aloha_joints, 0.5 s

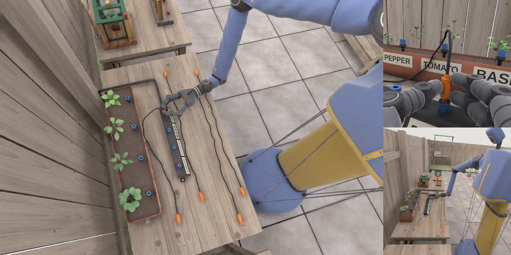R joints 37 63 -114 84 73 -4 163, 679 -542 83, 98 20 -3, 21 -98 3, 10, tips 0 -18 176, 15 14 177, -15 14 178. Torso joints 933. Base. Camera 813 -18 1170, -19 -33 -93, -92 39 5
[0.653, 1.097, -1.984, 1.463, 1.269, -0.070, 2.841, 0.07, 0.000, -0.018, 0.176, 0.015, 0.014, 0.177, -0.015, 0.014, 0.178, 0.933, 0.000, 0.000, 0.000]

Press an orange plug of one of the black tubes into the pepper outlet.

[0.579, 1.090, -1.880, 1.440, 1.230, -0.037, 2.835, 0.00, 0.000, -0.001, 0.169, 0.015, -0.001, 0.172, -0.015, 0.001, 0.172, 0.933, 0.000, 0.000, 0.000]
